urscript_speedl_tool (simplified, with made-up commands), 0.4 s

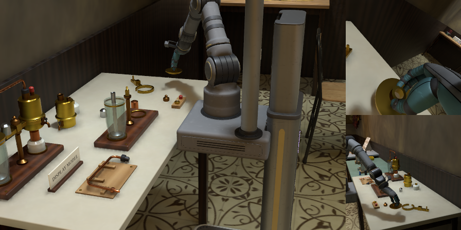R -11 643 2016, -25 97 -1, -1 0 100, 21, tips 13 23 104, 20 57 105, 5 57 105. Base. Camera 733, -1 40 92, 100 3 0

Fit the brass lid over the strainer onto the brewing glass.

speedl(in_tool([0.195, -0.134, -0.047, 0.11, -0.01, -0.46]), a=5)
rq_move(236)
set_thumb([0.000, 0.005, -0.001])
set_index([-0.002, -0.003, 0.000])
set_middle([0.000, -0.002, -0.001])
set_base([0.000, 0.000, 0.000])
